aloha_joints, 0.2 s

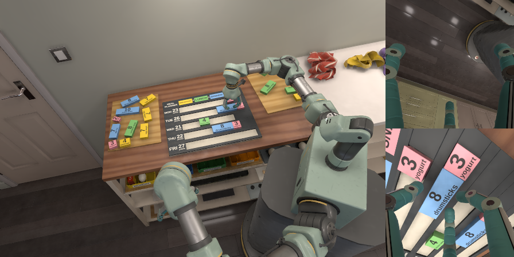R joints 97 57 -87 98 -129 121 54, 497 -354 59, 2 -3 -100, -58 82 -3, 48, tips 0 -54 147, 18 10 147, -18 10 146. L joints 139 51 -106 91 -117 145 -106, 424 336 289, 0 0 -100, 0 -100 0, 142, tips 0 82 147, 71 -41 147, -71 -41 147. Torso joints 263. Base. Camera 236 520 1041, 32 -53 -79, -91 -40 -10
[2.421, 0.895, -1.857, 1.590, -2.042, 2.532, -1.858, 1.00, 0.000, 0.082, 0.147, 0.071, -0.041, 0.147, -0.071, -0.041, 0.147, 1.687, 1.000, -1.514, 1.715, -2.249, 2.117, 0.948, 0.34, 0.000, -0.054, 0.147, 0.018, 0.010, 0.147, -0.018, 0.010, 0.146, 0.263, 0.000, 0.000, 0.000]

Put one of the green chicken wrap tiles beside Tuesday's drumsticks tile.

[2.421, 0.895, -1.857, 1.591, -2.042, 2.532, -1.857, 1.00, 0.000, 0.082, 0.147, 0.071, -0.041, 0.147, -0.071, -0.041, 0.147, 1.740, 1.128, -1.550, 1.769, -2.228, 2.131, 0.744, 0.34, 0.000, -0.055, 0.147, 0.018, 0.010, 0.147, -0.018, 0.010, 0.147, 0.263, 0.000, 0.000, 0.000]
